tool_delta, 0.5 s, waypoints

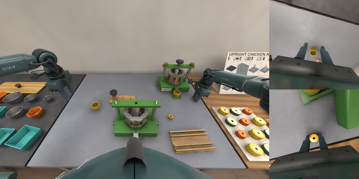R 434 515 460, 0 100 0, 11 0 99, 27. L -353 376 364, 0 100 0, 1 0 100, 44. Base. Head 0 43. Camera 527, 0 68 73, 100 0 0

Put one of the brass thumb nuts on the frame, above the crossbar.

R519491465500500489473 B500500500
